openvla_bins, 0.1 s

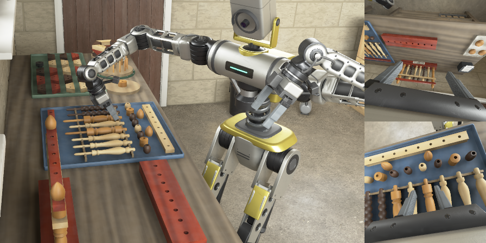R -274 -30 1942, 43 74 52, 29 43 -86, 46. L 215 -21 1298, -58 76 29, 11 43 -90, 110. Base. Camera 918, 6 -90 -43

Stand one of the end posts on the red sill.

128 132 130 128 128 128 98 128 128 128 128 128 128 255 128 128 128
